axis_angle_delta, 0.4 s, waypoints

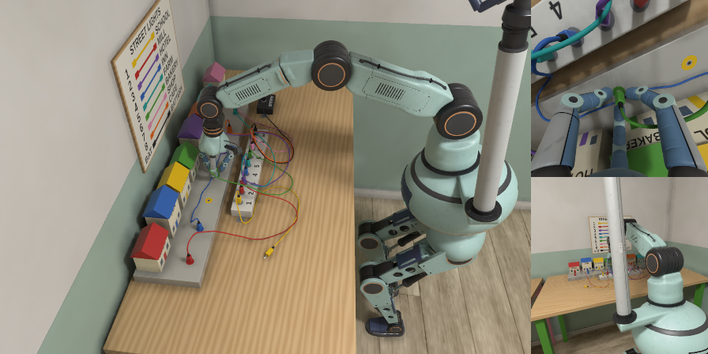R 649 54 817, 4 2 -100, 82 58 5, 23, tips 0 -19 147, 16 9 147, -17 10 147. Base. Camera 331 1077 1790, 11 -71 -69, -99 -13 -2

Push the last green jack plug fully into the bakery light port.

position: -0.1 -0.1 2.0; gripper: 0.6; thumb: 0.0 0.9 0.0; index: -0.8 -0.5 0.0; middle: 0.8 -0.5 0.0
base: 0.0 0.0 0.0
